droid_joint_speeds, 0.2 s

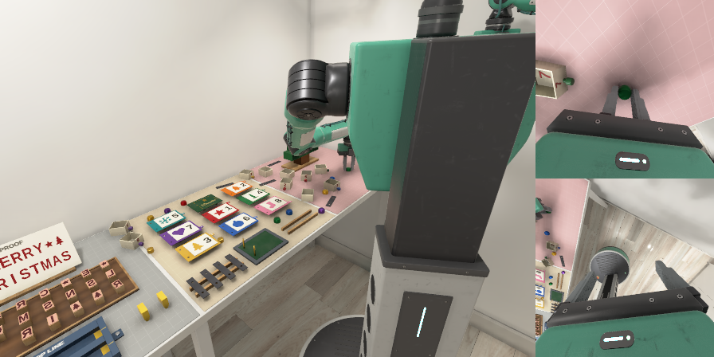R joints 129 58 -108 112 -65 98 -128, 492 -305 1244, 0 0 -100, 0 -100 0, 110. L joints 53 11 -59 58 48 -88 47, 699 98 791, -1 1 -100, 17 -99 -1, 25. Torso joints 698. Base. Camera -631 201 1366, 88 20 -43, 20 -98 -6

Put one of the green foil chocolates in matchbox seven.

[0.01, 0.00, 0.00, 0.00, 0.01, 0.01, 0.00, 0.00, 0.12, 0.13, -0.02, 0.29, 0.14, -0.23, 0.12, 0.79, -0.004, 0.000, 0.000, 0.00]
